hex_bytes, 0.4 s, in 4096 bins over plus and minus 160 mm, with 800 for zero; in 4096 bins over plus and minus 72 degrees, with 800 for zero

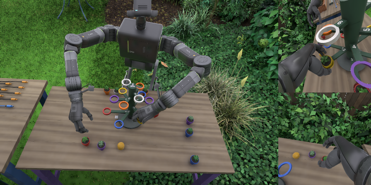R -208 804 483, 41 91 -9, -23 0 -97, 58, tips 15 10 124, 24 83 125, 6 84 125, -10 40 66, -21 39 59. L 73 826 556, -8 98 19, 94 1 35, 60, tips 14 -9 124, 24 -85 126, 7 -84 125, -10 -40 62, -22 -40 57. Base. Camera 998, 5 74 67, 100 -7 0

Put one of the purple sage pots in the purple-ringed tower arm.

8008008008008008006498008008008008008008008008008008008008008008006C89215F481D7FB7525D68008008008008008008008008008018018197FD7FF810800800800
